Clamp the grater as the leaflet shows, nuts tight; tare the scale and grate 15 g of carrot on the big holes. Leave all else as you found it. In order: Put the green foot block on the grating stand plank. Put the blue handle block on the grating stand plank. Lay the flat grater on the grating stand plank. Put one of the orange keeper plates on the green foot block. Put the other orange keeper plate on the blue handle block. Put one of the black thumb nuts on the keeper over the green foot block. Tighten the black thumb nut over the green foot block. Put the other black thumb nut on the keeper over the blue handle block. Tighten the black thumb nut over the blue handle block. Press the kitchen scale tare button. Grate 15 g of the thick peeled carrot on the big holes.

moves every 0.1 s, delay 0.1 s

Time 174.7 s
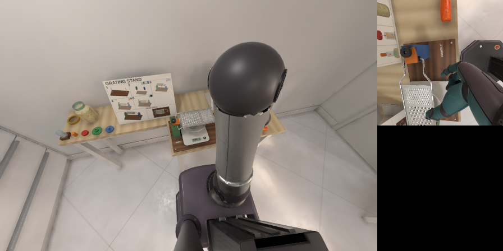C558 R554642349432548555553585492058t515497625i515597625m506543574r490540566l478540559e527527287

R496504492497507506500
R492507488494513510500
R490509485492517514500
R489510484491519515500
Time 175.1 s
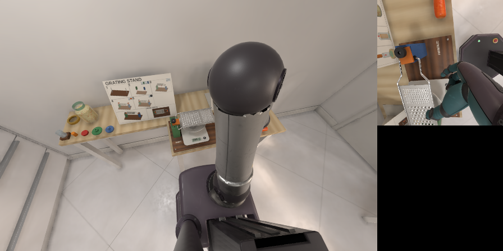C558 R553644346434545560544588483058t515497625i515597625m506543574r490540566l478540559e527528287

R488511484491520516500
R488512484490520515500e494505512
R488513485489519515500e493506515
R489513486489519515500e492508518
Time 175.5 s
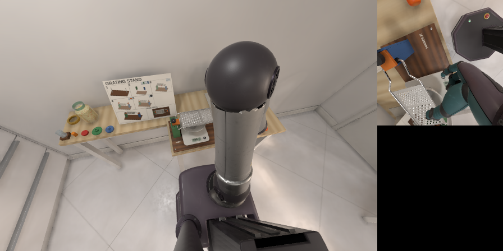C558 R549647342439542568527591468058t515497625i515597625m506543574r490540566l478540559e526528289

R489514488489519515500
R490515489489519515500
R490516491488519515500
R491517493488519515500
